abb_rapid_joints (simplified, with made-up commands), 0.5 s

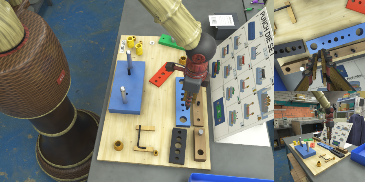R joints 0 45 21 72 0 41 5, 730 1 1004, 1 0 -100, 8 100 0, 9. Torso joints 425. Base. Camera 713 -472 1774, -19 51 -84, 96 28 -5
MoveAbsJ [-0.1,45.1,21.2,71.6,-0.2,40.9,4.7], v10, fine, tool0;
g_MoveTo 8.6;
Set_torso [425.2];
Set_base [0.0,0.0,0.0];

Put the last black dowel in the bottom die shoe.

MoveAbsJ [-1.7,27.2,29.6,92.6,-0.6,29.9,46.8], v300, fine, tool0;
g_MoveTo 0.0;
Set_base [0.2,0.0,0.0];
